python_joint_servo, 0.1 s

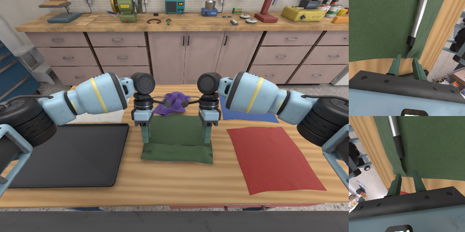R joints 99 24 -87 81 103 -102 -31, 452 -123 908, -48 -1 -88, 88 0 -48, 30. L joints 99 22 -86 80 102 -102 -31, 455 109 906, -47 0 -88, -88 1 47, 31. Torso joints 447. Base. Head 0 49. Camera 169 0 1357, 66 0 -75, 0 -100 0
right.servo_j([1.735, 0.423, -1.515, 1.415, 1.797, -1.783, -0.548])
right.gripper.move(0.030)
left.servo_j([1.721, 0.388, -1.495, 1.392, 1.774, -1.783, -0.544])
left.gripper.move(0.031)
torso.move(0.447)
base.move(0.000, 0.000, 0.000)
head.move(-0.001, 0.849)

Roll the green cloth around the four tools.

right.servo_j([1.759, 0.419, -1.507, 1.405, 1.746, -1.762, -0.562])
right.gripper.move(0.034)
left.servo_j([1.745, 0.377, -1.488, 1.367, 1.728, -1.768, -0.566])
left.gripper.move(0.034)
